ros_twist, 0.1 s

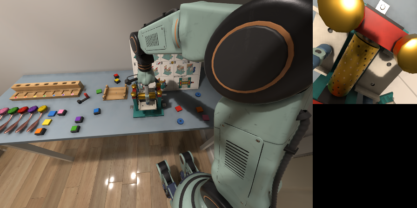R 457 101 89, -7 3 -100, 96 -25 -7, 109, tips 0 -64 147, 52 34 147, -51 36 147. Base. Camera 76 185 507, 57 -20 -80, -34 -94 0

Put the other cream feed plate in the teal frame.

twist: {linear: {x: 0.001, y: -0.001, z: 0.079}, angular: {x: 0.00, y: 0.00, z: 0.00}}
gripper: {position: 0.110}
thumb: {thumb_x: 0.000, thumb_y: 0.000, thumb_z: 0.000}
index: {index_x: 0.000, index_y: 0.000, index_z: 0.000}
middle: {middle_x: -0.011, middle_y: 0.001, middle_z: -0.001}
cmd_vel: {linear: {x: 0.000, y: 0.000}, angular: {z: 0.00}}
